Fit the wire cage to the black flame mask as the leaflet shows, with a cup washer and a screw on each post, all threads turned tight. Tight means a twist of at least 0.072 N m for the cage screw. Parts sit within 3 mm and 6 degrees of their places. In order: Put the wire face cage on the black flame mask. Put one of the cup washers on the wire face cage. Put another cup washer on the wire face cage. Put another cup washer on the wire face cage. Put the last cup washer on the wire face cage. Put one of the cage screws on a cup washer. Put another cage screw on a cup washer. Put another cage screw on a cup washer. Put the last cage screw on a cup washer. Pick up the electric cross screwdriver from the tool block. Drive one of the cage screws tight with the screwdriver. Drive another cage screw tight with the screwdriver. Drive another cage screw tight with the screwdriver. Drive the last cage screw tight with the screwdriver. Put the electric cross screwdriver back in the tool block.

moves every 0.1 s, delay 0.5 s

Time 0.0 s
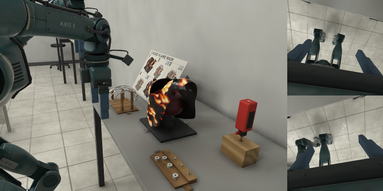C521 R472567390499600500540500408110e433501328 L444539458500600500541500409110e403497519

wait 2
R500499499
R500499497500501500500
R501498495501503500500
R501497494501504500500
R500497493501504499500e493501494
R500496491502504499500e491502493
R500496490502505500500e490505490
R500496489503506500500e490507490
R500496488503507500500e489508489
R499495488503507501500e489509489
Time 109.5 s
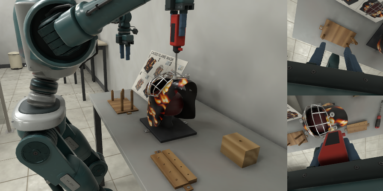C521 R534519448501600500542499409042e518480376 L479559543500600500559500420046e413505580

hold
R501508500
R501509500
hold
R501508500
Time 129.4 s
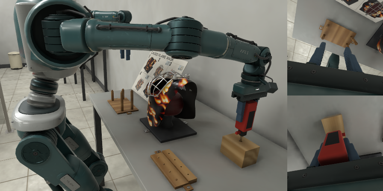C521 R592586415500600500409500459042e527515380 L479559543500600500559500420046e413506580

R500499500
R500483500
R500463500e499479497
R500452500e498474497
R499451499e497476497
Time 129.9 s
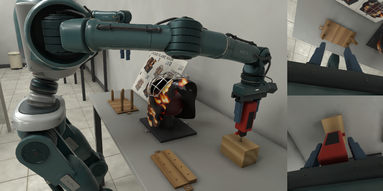C521 R592586415500600499409500459064e527515380 L479559544500600500559500420046e413506580

R499452494
R497455487500500501500
R495460476
R493467467
R493473460
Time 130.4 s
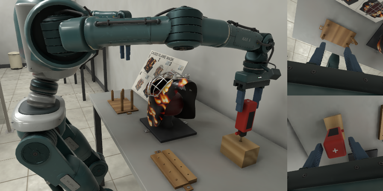C521 R592570415500600499409500459064e526505378 L479559544500600500559500420046e413506580

R493476460
R495484473e490491483
R497493489
hold
hold
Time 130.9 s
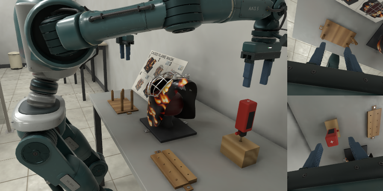C521 R589549403500600499409500459064e522497368 L479559543500600500559500420046e413506580

hold
hold
hold
R501501500
hold
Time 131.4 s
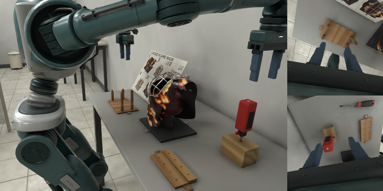C521 R587543394500600499409499459064e519495363 L479559544500600500559500420046e413506580

hold
hold
hold
hold
hold
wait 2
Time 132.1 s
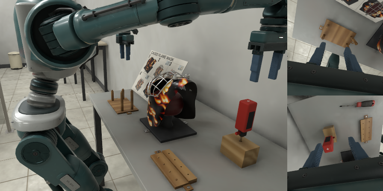C521 R588544394500600499409499459064e520495364 L479559544500600500559500420046e413506580

hold
hold
hold
hold
hold
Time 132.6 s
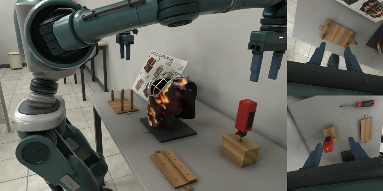C521 R588544394500600499409499459064e520495364 L479559544500600500559500420046e413506580

done
